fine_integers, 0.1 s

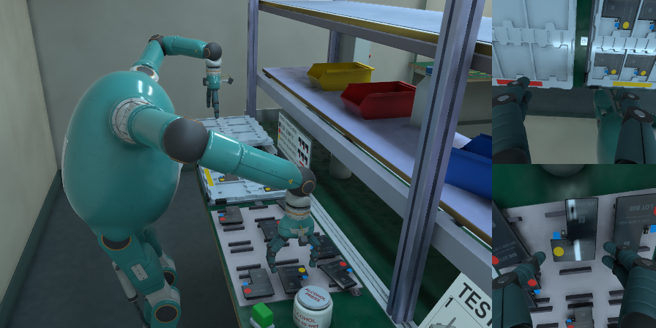R 379 -516 39, -2 -1 -100, -100 8 2, 87, tips 0 -52 146, 12 52 146, -12 51 146. L 315 318 211, 0 1 -100, 0 -100 -1, 126, tips 0 75 145, 12 -74 147, -12 -74 147. Base. Camera 47 -1344 709, 22 89 -40, 97 -23 1
37940,-51574,3921,21215,-22921,-140,8662,0,-5234,14551,1151,5162,14626,-1152,5114,14635,31518,31764,21074,-31292,69,9,12610,0,7548,14506,1152,-7373,14664,-1151,-7373,14659,0,0,0

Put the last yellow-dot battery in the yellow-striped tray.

37939,-51575,2621,21195,-22920,-133,8659,0,-5241,14505,1152,5159,14650,-1152,5150,14633,31498,31768,21091,-31292,66,4,12610,0,7543,14560,1151,-7343,14656,-1152,-7296,14658,3,14,-1
